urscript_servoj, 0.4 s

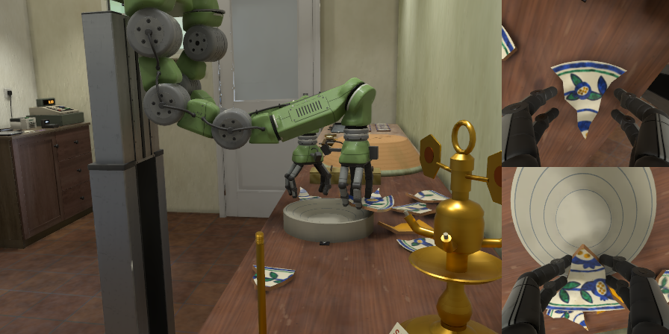R joints -8 6 49 53 53 -140 -12, 557 -134 82, 1 -2 -100, 28 96 -2, 38, tips 19 -25 146, 18 29 146, -18 38 146, -18 -37 147. L joints -10 -35 71 69 47 -130 83, 412 141 31, 0 0 -100, -90 -44 0, 84, tips 18 50 147, 18 -50 147, -18 -50 147, -18 50 146. Torso joints 753. Base. Camera 551 -1290 392, -21 96 -19, 98 21 -3
servoj([-0.1440, 0.1124, 0.8617, 0.9335, 0.9221, -2.4444, -0.2037]) # right
rq_move(179) # right
set_thumb([0.019, -0.025, 0.146]) # right
set_index([0.018, 0.029, 0.146]) # right
set_middle([-0.018, 0.038, 0.146]) # right
set_ring([-0.018, -0.037, 0.147]) # right
servoj([-0.1697, -0.6170, 1.2318, 1.1967, 0.8250, -2.2767, 1.4525]) # left
rq_move(85) # left
set_thumb([0.018, 0.050, 0.147]) # left
set_index([0.018, -0.050, 0.147]) # left
set_middle([-0.018, -0.050, 0.147]) # left
set_ring([-0.018, 0.050, 0.146]) # left
set_torso([0.753])
set_base([0.000, 0.000, 0.0000])

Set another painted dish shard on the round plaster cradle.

servoj([-0.1430, 0.1176, 0.8084, 0.9489, 0.8740, -2.3789, -0.2510]) # right
rq_move(208) # right
set_thumb([0.019, -0.015, 0.143]) # right
set_index([0.018, 0.014, 0.142]) # right
set_middle([-0.018, 0.021, 0.143]) # right
set_ring([-0.018, -0.022, 0.144]) # right
servoj([-0.1709, -0.5974, 1.1774, 1.1941, 0.7831, -2.2111, 1.4111]) # left
rq_move(84) # left
set_base([0.000, 0.000, -0.0001])
